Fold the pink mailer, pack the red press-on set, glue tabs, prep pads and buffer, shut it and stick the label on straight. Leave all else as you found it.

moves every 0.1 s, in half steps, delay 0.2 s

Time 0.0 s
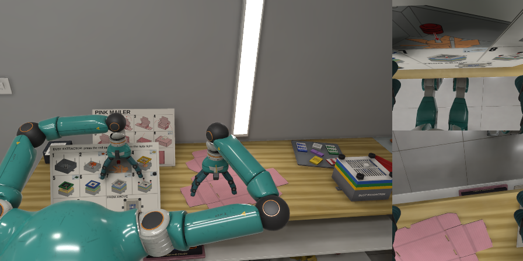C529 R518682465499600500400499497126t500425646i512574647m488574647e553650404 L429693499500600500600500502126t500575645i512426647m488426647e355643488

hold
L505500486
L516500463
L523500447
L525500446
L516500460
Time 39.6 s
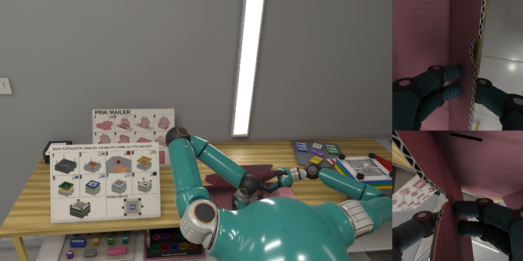C529 R574718527409538517501542409000t500488629i512503629m488507629e687702472 L547730491496591541509541409000t500512645i512497644m488498643e485645491

R500528472527502501500e515504470
R500524480513500498500
Rt500512492m500494496
Ri500498499m500495497
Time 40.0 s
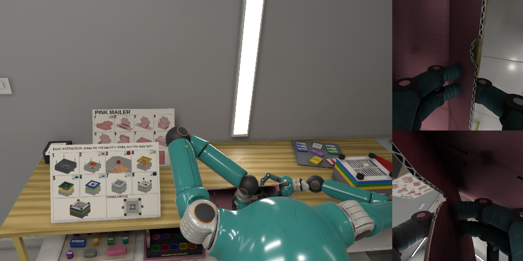C529 R574722522409531529498565424000t500487630i512501627m488505629e691703465 L547730491496591541509541409000t500513645i512497644m488498643e485645491

hold
L499516516
R497514492496500499500
hold
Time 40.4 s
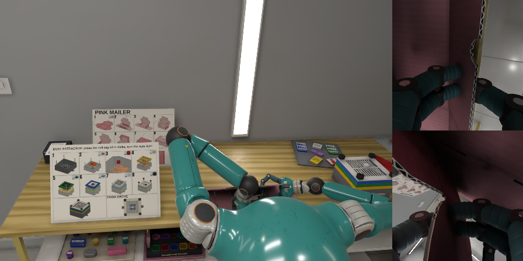C529 R574722521409531529499566425000t500485630i512500626m488503629e691703464 L547730491496591542509542410000t500513645i512497644m488498643e486645491

hold
hold
hold
hold
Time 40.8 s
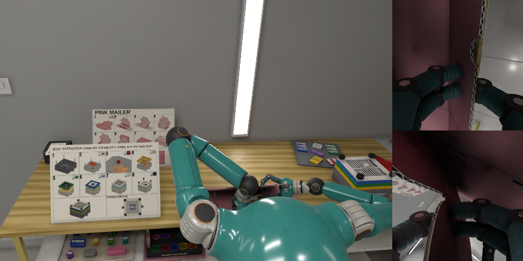C529 R574723521409531529499566425000t500485630i512500626m488503629e691703464 L547730491496591542509542410000t500513645i512497644m488498643e486645491

hold
hold
R496504507487500496500 L497514523
R493496524477500495500 L496514530496500501500
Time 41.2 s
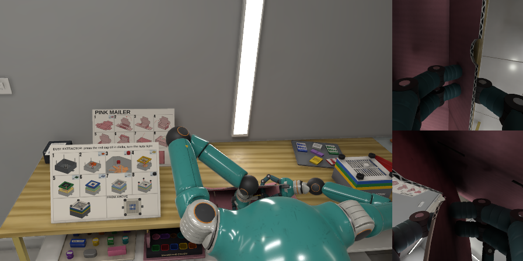C529 R574723521409531529499566425000t500485630i512500626m488503629e691703464 L547730491496591542509542410000t500513645i512497644m488498643e486645491

R493488541470500496500 L495514537e487504499
R492486551465500496500 L495514537494498500500
R492482557459500499500t500512493m500494496 L495514537493498502500
R492482562455498503500 L495514537
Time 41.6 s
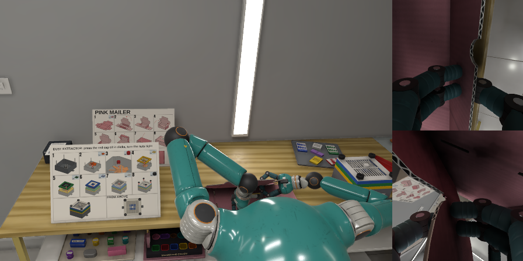C529 R574721525410536524500557418000t500486630i512501627m488505629e689702469 L547730494496591541508541409000t500513645i512498644m488498643e484644490

R491484569455496509500 L493514538494500500500
R490488571453496513500 L493512538
R490492571454498516500 L492512537494498500500
R490496571454500516500t500510494i500495498m500493495e438512549 L493512535494500500500
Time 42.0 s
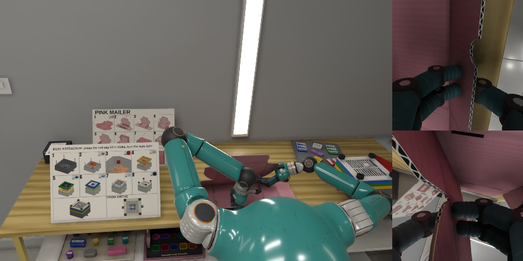C529 R572716538408538511502530405000t500488629i512502627m488505629e679705480 L546730500496593538509538408000t500513645i512497644m488498643e481645490

R491500567455506515500e445504542 L493512533493500502500
R491502561456510513500e455502532 L493512530
R494506552461512509500 L493512527494500500500
R495508542469512506500 L495512523
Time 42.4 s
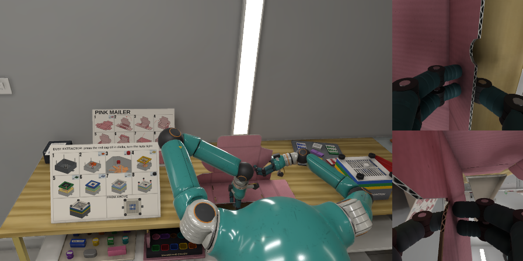C529 R570715553404528499500494400000t500488629i512503627m488506630e664708491 L546730506496594535509535407000t500512645i512497644m488498643e479646489

R497504525482510504500
hold
R500502503t500509494i500494496m500492494
hold
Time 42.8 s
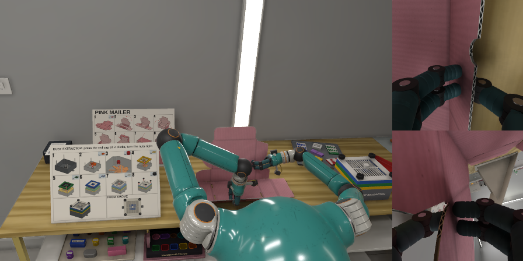C529 R569715560403524500494475403000t500488629i512503627m488506630e660708494 L545729509497594533509533406000t500512645i512497644m488498643e478646489

hold
hold
R500504503
R500504506
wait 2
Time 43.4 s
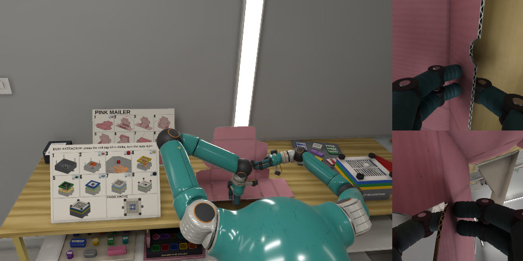C529 R569715560403524500494475403000t500488629i512503627m488506629e660708494 L545729509497594533509534406000t500512645i512497644m488498643e478646489

hold
B496500500
B484499500
B469498500
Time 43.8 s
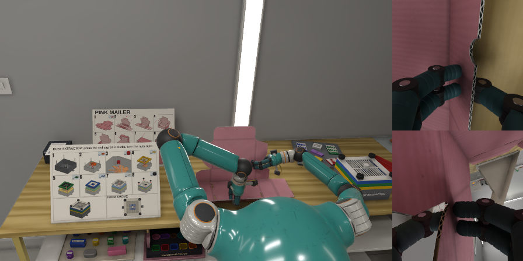C529 R569715561403524500494475403000t500488629i512504627m488505629e660708493 L545730509497594533509534406000t500512645i512497644m488498643e478646488

B456498500
Li500512494m500512495 B448498500
L498510493 B447498500
Rt500509496i500494497m500491494 B453498500
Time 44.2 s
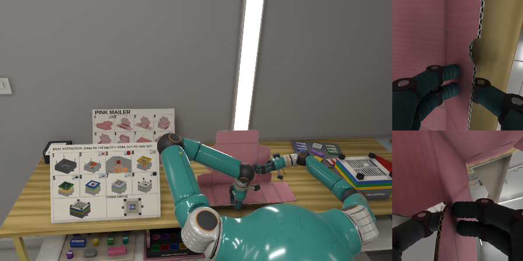C529 R571716550403524500494475403000t500488629i512503627m488506629e662708482 L547730499496594534509535407000t500511646i512495645m488495644e479646477

B465499500
B481499500
hold
hold
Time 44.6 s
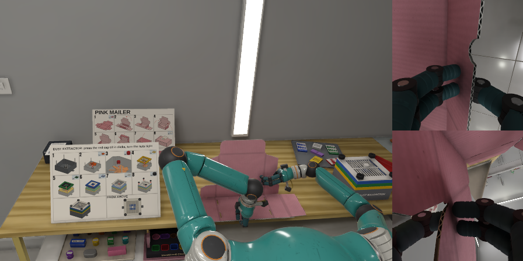C529 R575715527403523500494475403000t500488630i512503627m488506629e665708460 L550730477496594535509535407000t500511646i512495644m488496644e483647456

hold
hold
hold
hold
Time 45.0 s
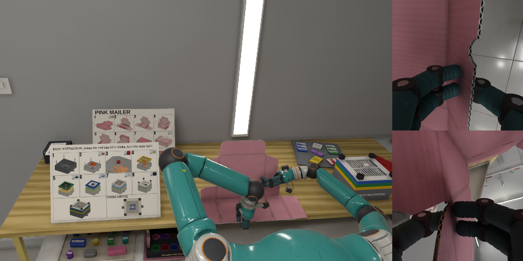C529 R575715528403524500494475403000t500488630i512503627m488505629e665708461 L550730477496594534509534406000t500511646i512496644m488496644e483646456

R500504503500500500500 L500504503500500500500
R500506503t500507496i500495497m500494496 L500506503t500486493i500508497m500508497
Rt500502499i500498499m500498499 Lt500495498i500503499m500503499
R500504500t500499500i500501500m500501500 Lt500501500i500499500m500499500
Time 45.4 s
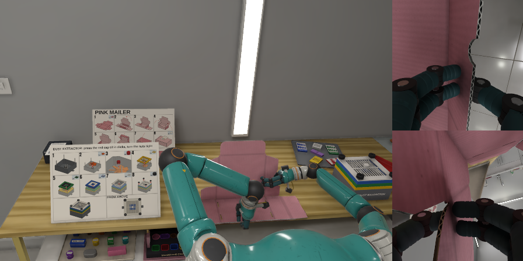C529 R575716528403524500494475403000t500488630i512503627m488505629e665708461 L550730477496594535509535407000t500511646i512496644m488496644e483646456

Rt500498500i500502500m500502500 Lt500502500i500498500m500498500
Rt500497500i500504500m500504500 Lt500503499i500496500m500496500
Rt500496500i500505500m500505500 L500506500t500503500i500495501m500495501
Rt500488501i500515502m500514501 L500504500t500511499i500483502m500483502
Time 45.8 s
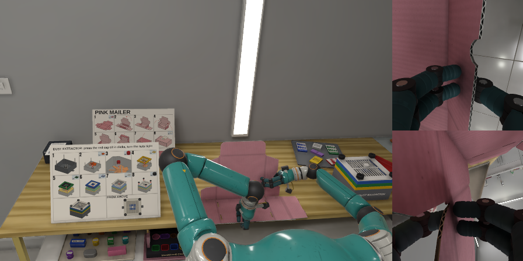C529 R575716528403524500494475403003t500485630i512505627m488507629e665708461 L550730477496594534509535407003t500515646i512495643m488495643e483646456

Rt500483500i500521502m500521501 Lt500517500i500476502m500474502
Rt500481505i500528511m500527510 Li500480502m500479502
Rt500478513i500528517m500527516
Rt500475514i500528515m500527514 Lt500503500
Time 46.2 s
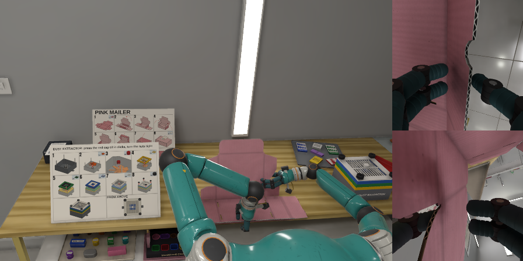C529 R575716528403524500494475403039t500469632i512525632m488527632e665708461 L550731477496594534509534406038t500529645i512474646m488473646e483647456

Rt500472509i500529508m500528507
Rt500472503i500529502m500528502 Li500499500
Rt500480500i500517501m500516501
Rt500488499i500512499m500512499
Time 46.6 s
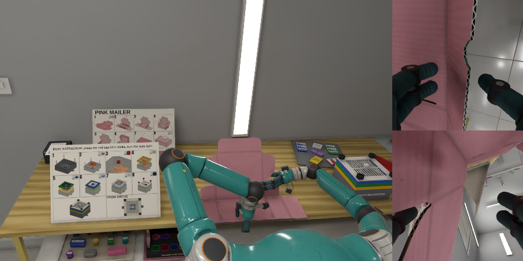C529 R575716528403524500494475403108t500436646i512562647m488562647e665708461 L550731477496594534509534406046t500532646i512470646m488469646e483647456

Rm500505500
hold
hold
R503498500
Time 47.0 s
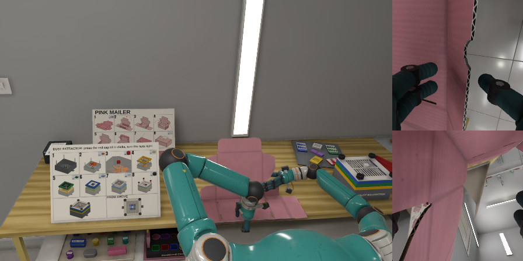C529 R575716528403524500494475403126t500424645i512573646m488574646e665708461 L550731477496594534509534406046t500532646i512470646m488469646e483647456

R524494501 L500494497
R548488502 L501486496
R567484503 L500478494
R572482503 L501474493
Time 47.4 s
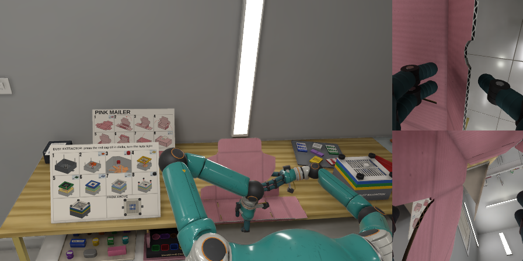C529 R578715528403524500494475403126t500424645i512574646m488574647e666708460 L550730477496594534509534406046t500532646i512470646m488469646e483646456

R575484503499500499500e532478487 L501470493
R574482499496502499500e535476484 L501470493
R562484488486512492500e549472472 L500470492
R546490475474522483500 L500468492
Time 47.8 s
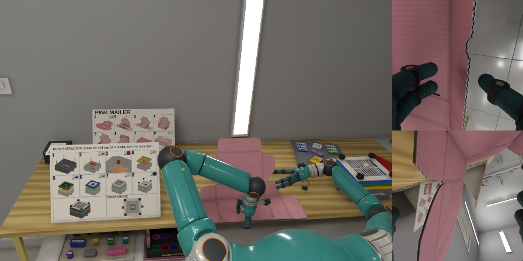C529 R594712529403524500493474404126t500424645i512574646m488574647e673705458 L551724475496594534509534406046t500532646i512470646m488469646e482643455

R526494464467528479500 L498470490499502499500
R512498459464530476500 L493472490497504497500
R504500459462532476500 L481480490497510494500
R504498459462532476500e536424474 L473490490496514490500
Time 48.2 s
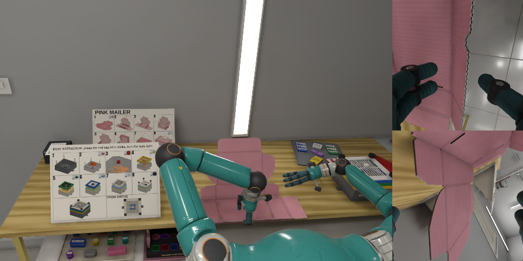C529 R603710522409539512470456415126t500424645i512574646m488574647e688694448 L550717473498594533508533406046t500532646i512470646m488469646e479639451

R504498459462532476500 L467500493494516489500
R504498462462532476500 L466504495494518489500
R504498462463532478500 L466506495494518489500e434514461
R504500462462532476500 L465506493494518489500e439512457
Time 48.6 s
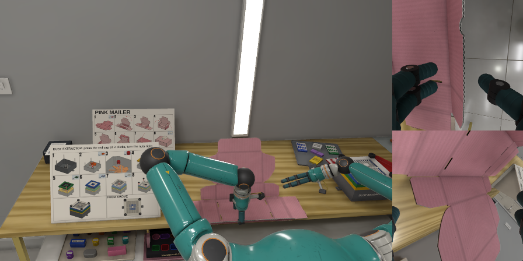C529 R604710514421559518443442441126t500424645i512574646m488574647e694679442 L544716471509595529499529404046t500532646i512470646m488469646e466642445

R504500462462532476500 L465506493494518489500
R502498463462532476500 L465508493494518489500
R498498465461532474500 L465508496494518489500
R487502468464530471500 L465506496496520487500
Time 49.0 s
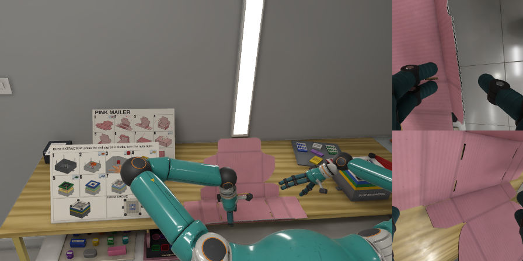C529 R605710505437576515423442474126t500424645i512574646m488574647e694670442 L536717470521595523488526404046t500532646i512470646m488469646e454645435

R462508482473520462500 L465506496494518486500
R435510498481506454500e401504605 L466508495494518489500
R414510511489496448500e369496615 L466508495494518489500
R408516517495490448500e353492602 L466508495494518489500
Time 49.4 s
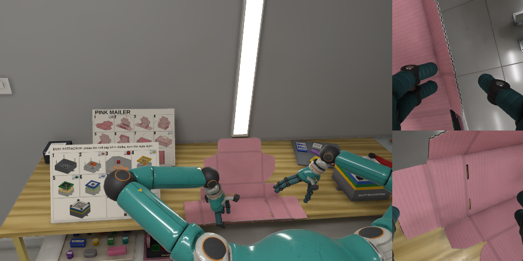C529 R600712500459591506409459496126t500424645i512574646m488574647e688670451 L530718468531594516478524405046t500532646i512470646m488469646e446649428

R418534512497490455500 L469506495494516492500
R435546509497490466500 L475504497496514493500
R465558505498494482500 L480504497496512493500
R489556503t500501500 L486504497497508494500
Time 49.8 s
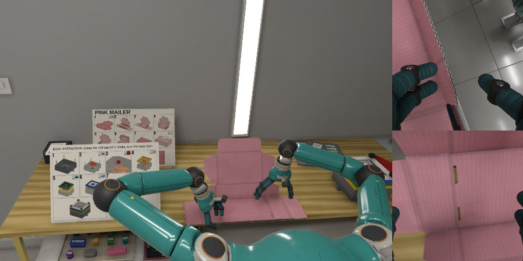C529 R582718502493600500401493491126t500424645i512574646m488574647e658669472 L523719467540592508468522408046t500532646i512470646m488469646e441652420

R500536500 L493502499499504496500
R500512500
R500502500
R500500500500500500500
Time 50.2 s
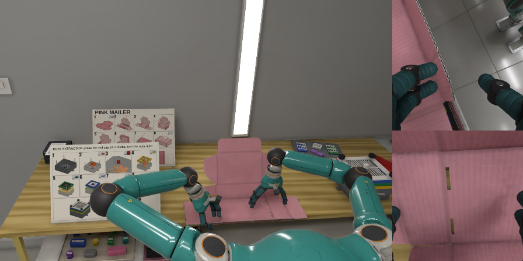C529 R580727503499600500401499489126t500425645i512574646m488574647e650674475 L521720467544590504464521409046t500532646i512470646m488469646e439653417

R501502501
R502516516 L500500497
R502530530 L500502497
R500534525 L500504497
R500530511 L501504496
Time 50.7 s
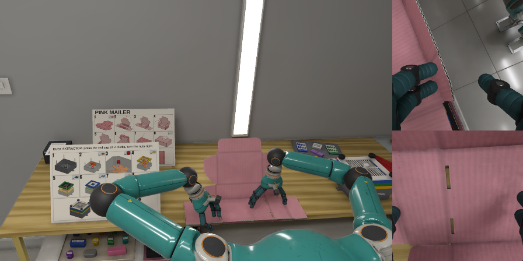C529 R580730505499600500401499489126t500425645i512574646m488574647e649676475 L521720466544590504464521409046t500532646i512470646m488469646e439653417

R500526503 L501504493
R500522497 L501504493
R500516489t500500501 L500506494
R500512480 L500506497
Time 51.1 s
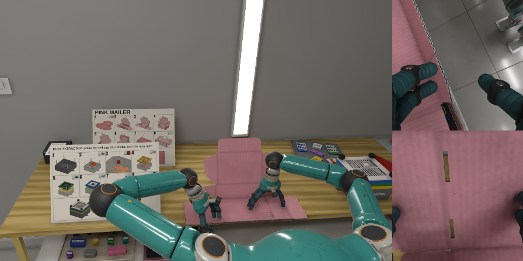C529 R580735508498600500401498489126t500425645i512574646m488575647e649678475 L521721466544590504464521409046t500532646i512470646m488469646e438653416

R500512469 L500504497
R500514466 L501504496
R501516476t500501501 L503504494
R501520487t500502501e500502500 L501502496
